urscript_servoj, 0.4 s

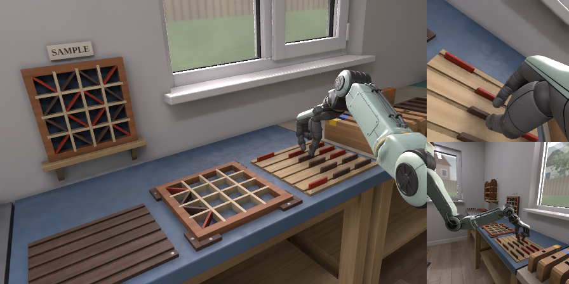R joints 67 23 90 15 -74 -20, 393 -564 46, 6 -4 -100, 69 -72 7, 6, tips 20 38 149, 21 73 150, 8 52 90, -13 48 79. Torso joints 622. Base. Camera 319 378 449, 36 -86 -37, -93 -36 -9
servoj([1.1774, 0.3938, 1.5665, 0.2682, -1.2942, -0.3527])
rq_move(243)
set_thumb([0.020, 0.038, 0.149])
set_index([0.021, 0.073, 0.150])
set_middle([0.008, 0.052, 0.090])
set_ring([-0.013, 0.048, 0.079])
set_torso([0.622])
set_base([0.000, 0.000, 0.0000])

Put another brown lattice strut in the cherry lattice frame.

servoj([1.1768, 0.3853, 1.5195, 0.2692, -1.2486, -0.3664])
rq_move(255)
set_thumb([0.020, 0.044, 0.149])
set_index([0.022, 0.069, 0.151])
set_ring([-0.013, 0.049, 0.079])
set_base([0.000, 0.000, 0.0004])
